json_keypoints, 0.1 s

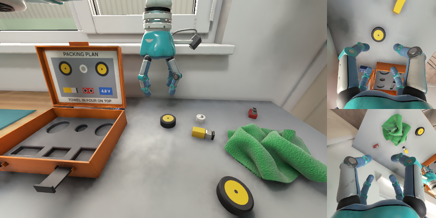R 525 -245 387, 0 0 -100, 0 100 0, 59, tips 0 -36 123, 36 0 123, 0 36 123, -36 0 123. L 445 93 147, 0 0 -100, -46 -89 0, 72, tips 0 43 123, 43 0 123, 0 -43 123, -42 0 124. Base. Head 12 33. Camera 165 19 261, 82 18 -55, 21 -98 0
{"right": {"points": [525.4, -245.4, 506.9, 525.1, -285.0, 386.8, 525.0, -205.6, 386.9], "thumb": [0.0, -36.5, 123.1], "index": [36.3, 0.0, 123.1], "middle": [0.0, 36.3, 123.1], "ring": [-36.3, 0.0, 123.1]}, "left": {"points": [444.8, 92.9, 267.1, 423.6, 51.9, 147.2, 465.4, 133.6, 147.0], "thumb": [0.0, 42.6, 123.3], "index": [42.7, 0.0, 123.4], "middle": [0.0, -42.6, 123.4], "ring": [-42.1, 0.0, 123.6]}, "base": [0.0, 0.0, 0.000], "head": [0.216, 0.575]}

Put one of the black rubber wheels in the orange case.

{"right": {"points": [525.6, -245.3, 506.9, 525.3, -285.2, 386.9, 525.2, -205.3, 387.0], "thumb": [0.0, -36.7, 123.2], "index": [37.2, 0.0, 123.6], "middle": [0.0, 37.2, 123.6], "ring": [-37.2, 0.0, 123.6]}, "left": {"points": [459.1, 74.4, 226.6, 433.3, 36.3, 106.6, 486.2, 111.5, 106.6], "thumb": [0.0, 42.3, 123.4], "index": [42.4, 0.0, 123.6], "middle": [0.0, -42.4, 123.6], "ring": [-42.4, 0.0, 123.6]}}
